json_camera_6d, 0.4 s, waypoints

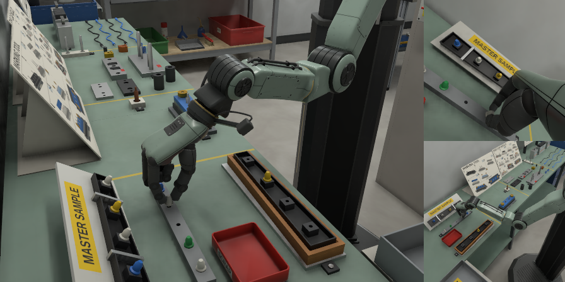R -87 107 823, -7 89 46, -92 12 -37, 0, tips 19 42 148, 22 68 150, 8 53 85, -13 48 76. Base. Camera 1416, 0 -88 -48
{"arm": {"position": [-0.087, 0.107, 0.823], "rotation": [0.385, 0.449, -0.807, -0.920, 0.116, -0.374], "gripper": 0.000, "thumb": [0.019, 0.042, 0.148], "index": [0.022, 0.068, 0.150], "middle": [0.008, 0.053, 0.085], "ring": [-0.013, 0.048, 0.076]}, "base": [0.000, 0.000, 0.000]}

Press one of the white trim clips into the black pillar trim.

{"arm": {"position": [-0.059, 0.048, 0.818], "rotation": [0.384, 0.449, -0.807, -0.921, 0.121, -0.371], "gripper": 0.001, "thumb": [0.021, 0.055, 0.144], "index": [0.024, 0.055, 0.145], "middle": [0.008, 0.053, 0.080], "ring": [-0.013, 0.049, 0.072]}, "base": [0.000, 0.000, 0.000]}
